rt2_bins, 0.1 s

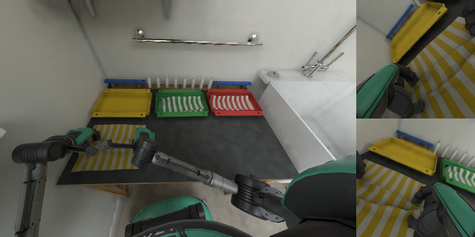R 419 76 16, 10 33 -94, 98 -21 3, 32, tips 16 29 122, 23 72 124, 7 80 124, -10 40 62, -21 40 56. L 454 255 15, 6 13 -99, -98 21 -3, 42, tips 14 -22 124, 23 -81 126, 6 -77 124, -10 -40 63, -21 -39 57. Base. Head -14 42. Camera 155 -21 501, 59 -18 -79, -24 -97 4

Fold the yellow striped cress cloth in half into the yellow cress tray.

0 128 128 128 128 128 128 190 127 127 128 128 128 128 129 129 128 128 128 127 128 127 127 128 128 128 128 128 128 198 128 127 128 128 129 128 128 129 128 128 128 128 128 128 128 128 128 128 128 128
